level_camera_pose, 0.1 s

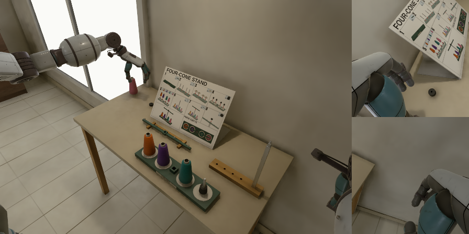R 457 547 344, 0 100 -1, 79 1 61, 20, tips 24 30 133, 25 87 135, 9 54 93. L -217 621 1155, 0 100 -1, -100 0 -9, 64, tips 21 -15 153, 34 -100 155, 9 -100 155. Base. Camera 789, 1 61 79, 100 -1 0
R614637336500600499579501561020t500500500i500500500m500500500 L446655539500600499400500491064t500500500i500500500m500500500 B500500500

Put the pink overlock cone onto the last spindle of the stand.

R614637336500600499579501561021t500499500m500500499 L440656551500600501401500489065i500501500
